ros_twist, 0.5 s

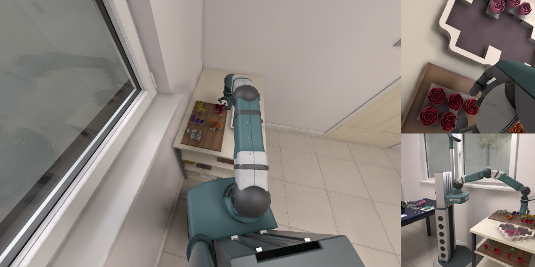R 728 -108 84, 40 44 -80, -55 -59 -60, 23, tips 17 20 107, 16 74 107, 6 43 74. Base. Camera 11 163 805, 56 -8 -83, -15 -99 0

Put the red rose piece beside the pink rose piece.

twist: {linear: {x: 0.007, y: 0.008, z: -0.002}, angular: {x: 0.00, y: 0.00, z: 0.04}}
gripper: {position: 0.024}
thumb: {thumb_x: 0.000, thumb_y: 0.000, thumb_z: 0.000}
index: {index_x: 0.000, index_y: 0.000, index_z: 0.000}
middle: {middle_x: 0.000, middle_y: 0.000, middle_z: 0.000}
cmd_vel: {linear: {x: 0.000, y: 0.000}, angular: {z: 0.000}}
